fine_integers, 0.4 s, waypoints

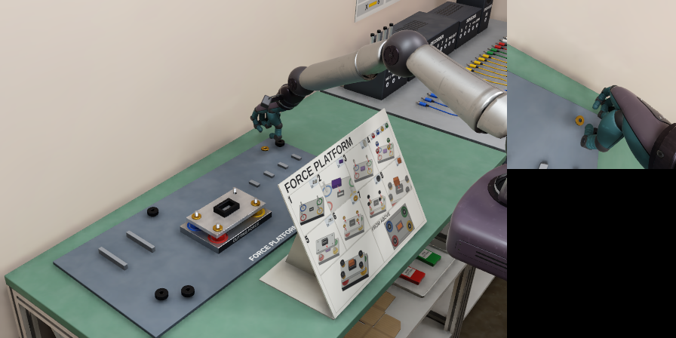R 809 -168 51, 1 0 -100, 99 -17 1, 20, tips 16 23 106, 17 71 108, 6 44 74, -10 40 66, -22 40 59. Base. Camera -166 1122 951, 53 -66 -53, -78 -62 1
80877,-16790,5125,23956,20151,133,1980,1645,2261,10629,1669,7114,10789,639,4368,7429,-977,3996,6584,-2184,3955,5948,0,0,0

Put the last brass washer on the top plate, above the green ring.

80865,-16624,224,23984,19998,212,1981,1641,2268,10629,1656,7126,10793,640,4369,7439,-979,3988,6582,-2171,3956,5957,-1,2,0
